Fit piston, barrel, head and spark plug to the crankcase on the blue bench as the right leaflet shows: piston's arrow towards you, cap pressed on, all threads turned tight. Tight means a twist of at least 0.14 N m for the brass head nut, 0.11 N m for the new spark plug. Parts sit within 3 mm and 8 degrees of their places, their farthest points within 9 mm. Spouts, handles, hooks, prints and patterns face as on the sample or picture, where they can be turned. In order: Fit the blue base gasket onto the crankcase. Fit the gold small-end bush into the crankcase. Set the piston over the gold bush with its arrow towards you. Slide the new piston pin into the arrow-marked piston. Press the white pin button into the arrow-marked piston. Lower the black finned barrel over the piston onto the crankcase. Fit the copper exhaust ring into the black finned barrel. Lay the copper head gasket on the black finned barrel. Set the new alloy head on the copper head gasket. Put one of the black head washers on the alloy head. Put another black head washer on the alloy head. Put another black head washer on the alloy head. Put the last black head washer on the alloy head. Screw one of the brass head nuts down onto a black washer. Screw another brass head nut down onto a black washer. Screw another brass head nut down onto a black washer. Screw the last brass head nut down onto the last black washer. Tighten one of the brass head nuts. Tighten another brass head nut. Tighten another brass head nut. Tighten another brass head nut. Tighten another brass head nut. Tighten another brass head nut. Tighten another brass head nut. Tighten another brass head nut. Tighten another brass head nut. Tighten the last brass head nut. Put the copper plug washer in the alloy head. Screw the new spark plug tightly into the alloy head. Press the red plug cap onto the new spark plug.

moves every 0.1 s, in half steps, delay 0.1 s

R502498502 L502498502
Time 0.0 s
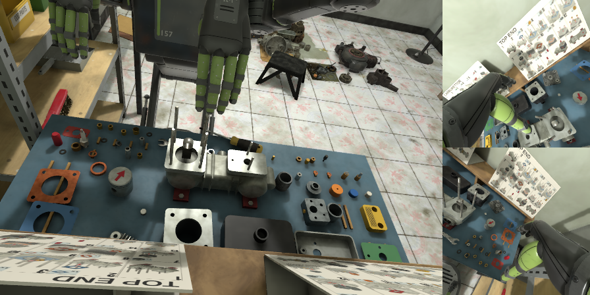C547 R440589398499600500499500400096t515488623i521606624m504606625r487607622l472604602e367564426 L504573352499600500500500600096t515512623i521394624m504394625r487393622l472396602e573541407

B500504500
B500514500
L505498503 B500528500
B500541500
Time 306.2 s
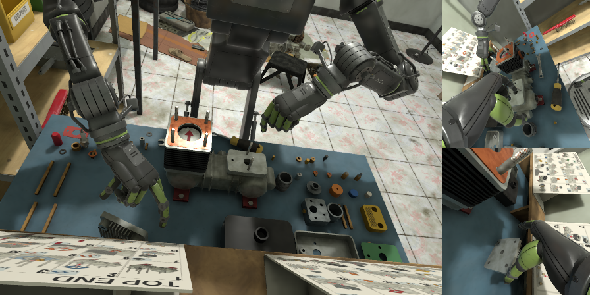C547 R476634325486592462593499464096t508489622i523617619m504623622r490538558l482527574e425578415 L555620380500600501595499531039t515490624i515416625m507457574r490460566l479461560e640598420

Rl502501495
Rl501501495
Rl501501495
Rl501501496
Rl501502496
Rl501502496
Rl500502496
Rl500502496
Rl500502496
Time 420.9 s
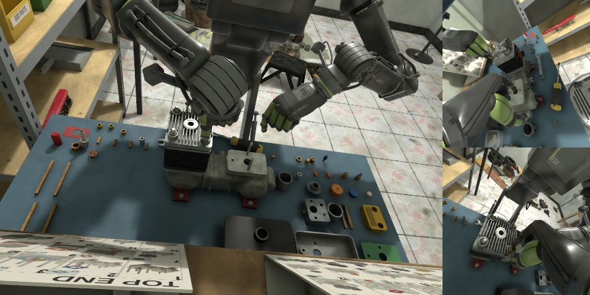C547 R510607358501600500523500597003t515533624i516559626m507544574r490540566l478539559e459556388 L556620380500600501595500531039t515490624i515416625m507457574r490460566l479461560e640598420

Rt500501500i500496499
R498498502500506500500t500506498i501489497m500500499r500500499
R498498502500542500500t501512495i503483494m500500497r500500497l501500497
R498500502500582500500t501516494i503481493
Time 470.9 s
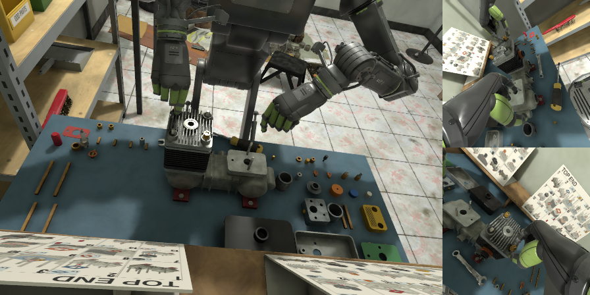C547 R491608376499600501533501406009t516530624i515563626m507545563r490543556l478542551e411555429 L555620381500600501595499531039t515490624i515416625m507457574r490460566l479461560e640598420

R502496500500418498500i500500499
R502496500500422498500
R502496498498424498500i500501500m500500502r500499501l500499501
R502496500498424498500m500501504r500497503
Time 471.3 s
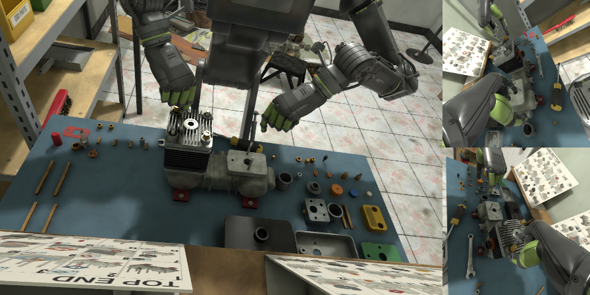C547 R491608376499600500581501442009t516530624i515563625m507545563r490543556l478542551e410554431 L555620380500600501595499531039t515490624i515416625m507457574r490460566l479461560e640598420

R502496502500422500500t500499500i500501500m500500505r500498506l501498505e517500464
R503498504500412500500m500498507r500499504l501499504
R502498502500404500500m500498506r500500503l501499506
R502498502500400500500r500500502
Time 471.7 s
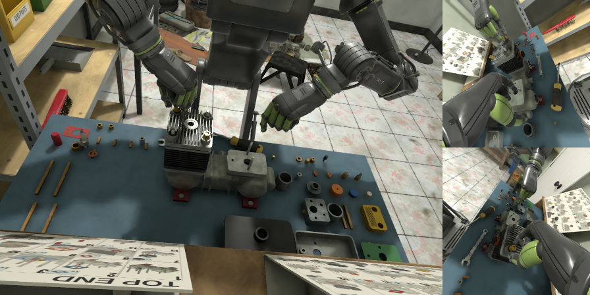C547 R491608376500600500600500501010t516529624i515565625m507544570r490540561l479540555e415555422 L555620380500600501595499531039t515490624i515416625m507457574r490460566l479461560e640598420

R503498504500396500500m500500502r500500502l500500503e552504424
R503498504500396500500m499500502r500500502l500500502
R503496504500396500500r500500502e562496431
R503498504498396500500r500500502e566492434
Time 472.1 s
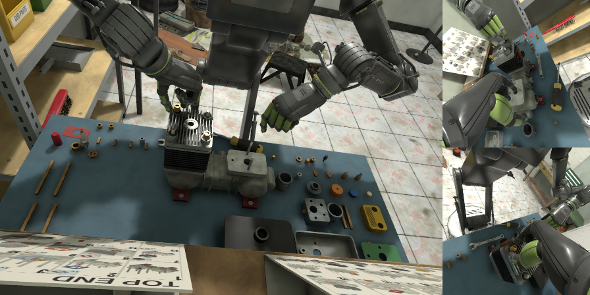C547 R491607376501600500570499571010t516529624i515565625m506543573r490540564l479539559e427556407 L555620380500600501595499531039t515490624i515416625m507457574r490460566l479461560e640598420

R500498502498404502500
R500498502500440502500
R500498502
hold
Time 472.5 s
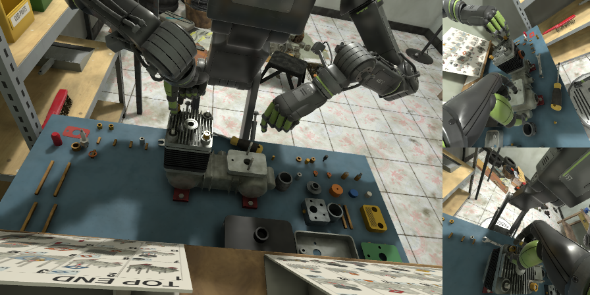C547 R492607376501600501522499598010t516529624i515565625m506543574r490540566l479539560e435555400 L556620380500600501595500531039t515490624i515416625m507457574r490460566l479461560e640597420

hold
hold
hold
Rt499504500i500495500
hold
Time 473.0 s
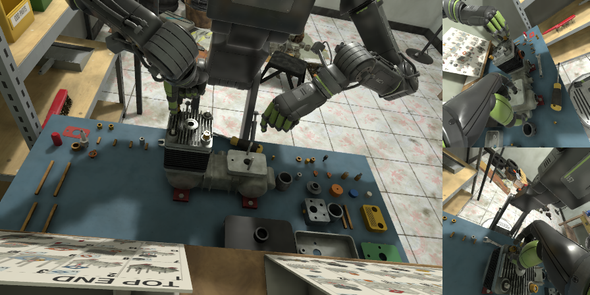C547 R492607376500600500522499598010t516529624i515565625m506543574r490540566l479539560e435555400 L556620380500600501595499531039t515490624i515416625m507457574r490460566l479461560e640597420

Ri500495500
Rt500503500i500495500
Rt500503500i500495500
Rt500501500i500499499
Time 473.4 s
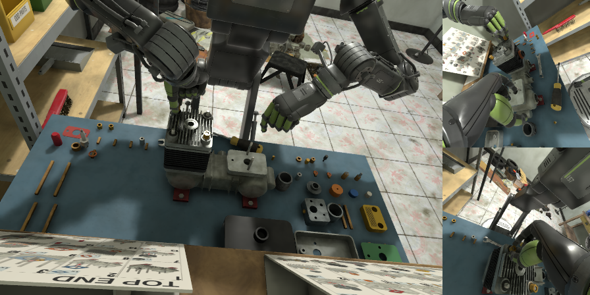C547 R492607376500600500522500598003t515533624i516559626m506543574r490540566l479539560e435555400 L556620380500600501595499531039t515490624i515416625m507457574r490460566l479461560e640597420

Rt501505498i501493497l500500499
R500500502498506500500t501512496i502487495m501500497r500500497l500500497
R500498502498542500500t502516494i503482493l501500497e475494519
R500498500500582500500i503483494m500500497r500500497
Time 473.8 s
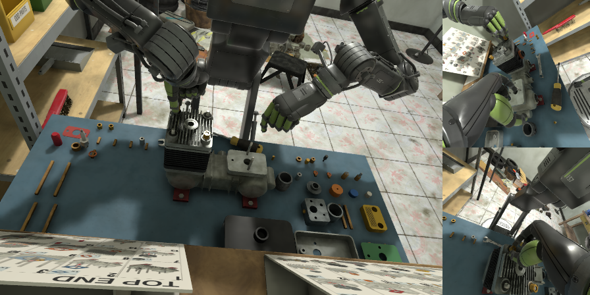C547 R492607376500600500524500597001t515535624i516558625m506543573r490540565l478539559e435555400 L556620380500600501595499531039t515490624i515416625m507457574r490460566l479461560e640597420

R498498500500600498500m500500497r500500497l501501498
R498498500500604498500m500500497l500500498e437498565
R498498502500604500500m500500497r500500497l500500498
R498498502500604500500m500500497r500500497l500500498
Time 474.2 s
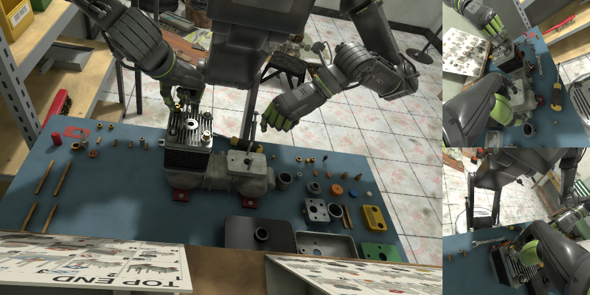C547 R492607376500600500586500552000t515535623i516558626m507544569r491540561l479540555e420554415 L555620380500600501595499531039t515490624i515416625m507457574r490460566l479461560e640598420

R498498502500602500500
R498498502498598500500m500500497r500501498l500501498e462486565
R498498502498588498500
R498498502500580498500
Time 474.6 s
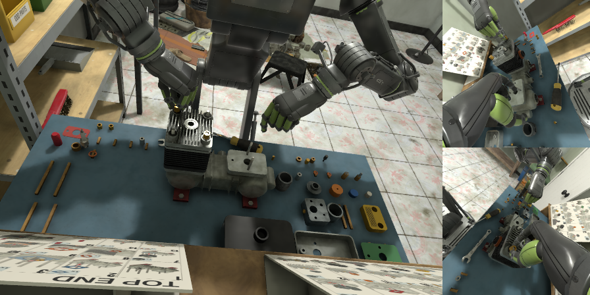C547 R492608376499600500598501480000t514535623i516558626m507544565r491541558l479540553e411552428 L556620380500600501595499531039t515490624i515416625m507457574r490460566l479461560e640598420

R498500502500576500500t503514495i503483493m500501498r499501499l500501499
R499500504500574502500
R501500504500572502500e500512500 Le500500500
R501500504500576502500r500501499e507530486
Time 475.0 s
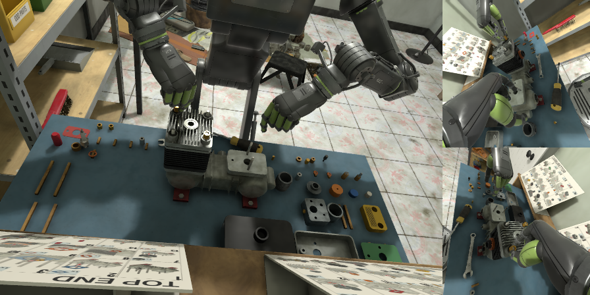C547 R491608375500600500571500430001t514535623i517558626m507545563r490541557l478542552e409553432 L555620380500600501595499531039t515490624i515416625m507457574r490460566l479461560e640598420

R499498504498586502500
R499498504498594502500
R501500504500600500500
R501498504500592500500
